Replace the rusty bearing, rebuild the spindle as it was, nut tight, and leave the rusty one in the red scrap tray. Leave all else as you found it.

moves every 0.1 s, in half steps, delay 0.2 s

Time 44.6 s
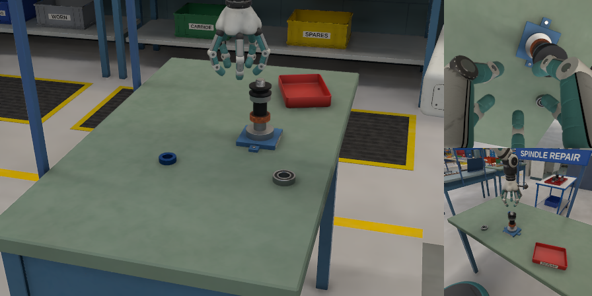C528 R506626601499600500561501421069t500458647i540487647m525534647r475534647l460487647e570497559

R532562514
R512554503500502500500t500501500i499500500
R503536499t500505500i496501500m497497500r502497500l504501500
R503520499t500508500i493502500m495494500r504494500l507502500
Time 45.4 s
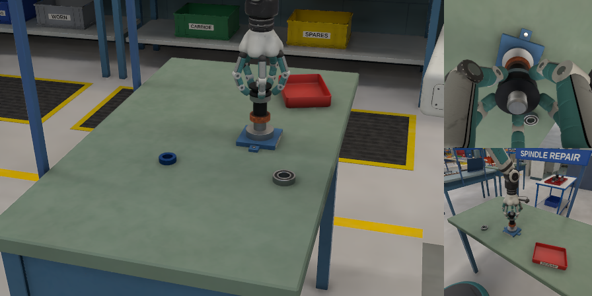C528 R517642606500600500559500419052t500467647i533489647m520528647r480528647l467489647e570501566

Rt500505498i495502498m496495497r503496498l505501498
R503490499t500507496i491503496m493491495r506492496l510503496
R503476499t500510496i488504495m492488495r507489495l513503495
R501454498t500511496i488504495m492489495r508489495l513504495
R501434498t500511496i487504495m491488494r508488495l514504494
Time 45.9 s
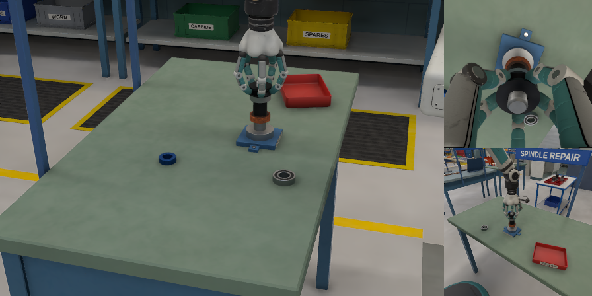C528 R517641606500600500559500419044t500470647i528491647m518524647r482525647l471491647e570501566

R489432478t500512495i486504494m491486493r509487494l516505493
R467446446t500512495i484504493m490485492r510486493l517505493
R451470423t500513494i483505492m489484491r511485492l518505492
R445490414t500514494i482505492m488484491r511484491l519506491
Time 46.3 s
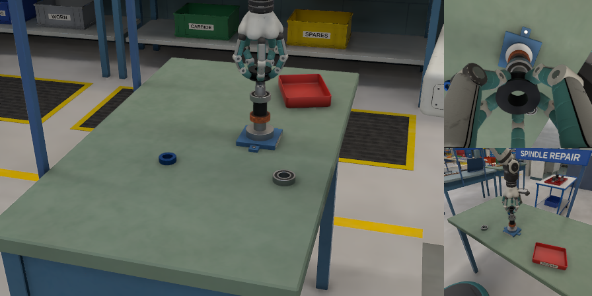C528 R516629605499600500559500419042t500471647i527491646m517524647r483524647l472491646e575495561

R444508411t500515493i481506491m487483490r512483490l521506490
R445518414t500516493i480506490m487482489l522506490
R447528418i479507490m486481489r513481489l523507489
R450538420t500517492i478507489m485480488r514480488l524507488
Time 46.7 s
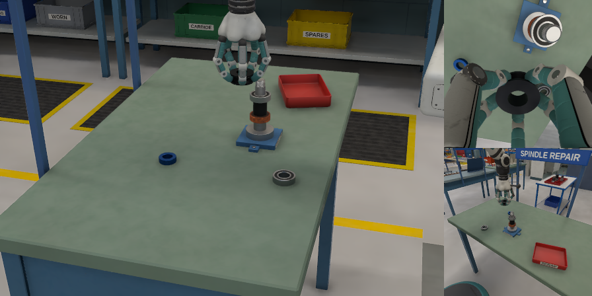C528 R505626589500600500559500419042t500471647i527491646m517524647r483524647l472491646e570494553

R454550425
R457560432
R463572441
R469582450i478506489m486480488r514481488l523507489
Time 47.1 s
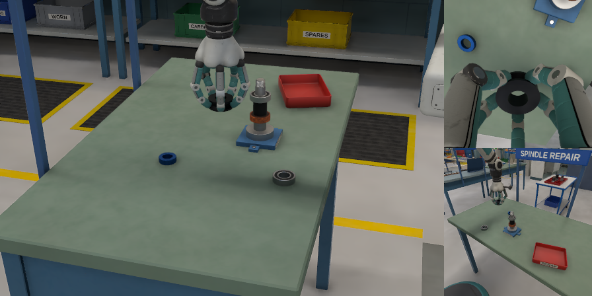C528 R492636568500600500559500419042t500472647i527491646m517524647r483524647l472491646e560501546

R477588463
R485592475
R495586487
R499570494
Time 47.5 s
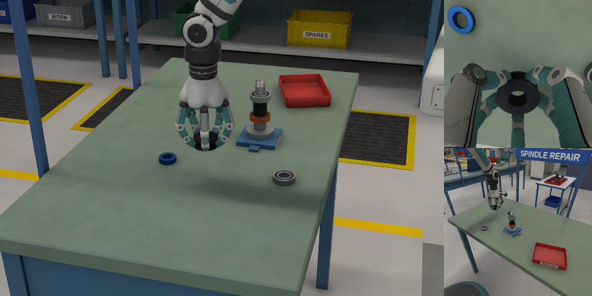C528 R484654556500600500559500419042t500472647i527491646m517524647r483524647l472491646e549514542

R501550498
R503530502t500515493i480506490m487481489r513482489l522506490
R503516502t500507497i490503496m493491496r506491496l511503496
R503508502t500499500i500500501m500500501r500500501l500500501
